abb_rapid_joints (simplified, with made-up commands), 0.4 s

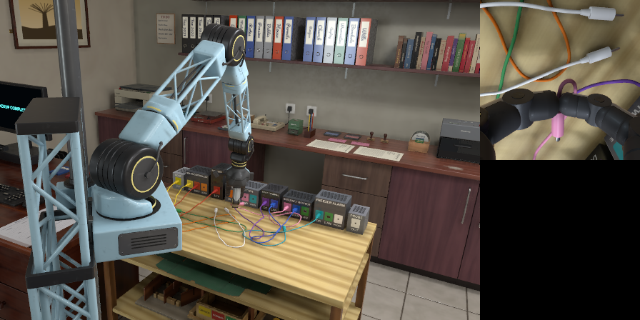R joints -36 49 10 103 -5 25 -24, 528 487 862, -2 11 -99, 32 94 10, 0, tips 0 -12 158, 30 95 176, 0 8 161, -30 95 176. Torso joints 585. Base. Camera -9 -986 1565, 33 89 -31, 94 -34 4
MoveAbsJ [-36.1,49.1,10.3,103.3,-5.2,24.7,-24.4], v10, fine, tool0;
g_MoveTo 0.0;
Set_thumb [0.0,-12.4,158.1];
Set_index [30.3,94.8,176.2];
Set_middle [0.0,8.1,160.5];
Set_ring [-30.3,94.7,176.4];
Set_torso [585.1];
Set_base [0.0,0.0,0.0];

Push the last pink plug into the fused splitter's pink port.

MoveAbsJ [-30.2,52.6,18.4,98.4,-14.4,31.3,-44.8], v100, fine, tool0;
Set_thumb [0.0,-7.4,155.2];
Set_index [30.3,94.8,176.3];
Set_middle [0.0,0.3,155.6];
Set_ring [-30.3,94.6,176.4];
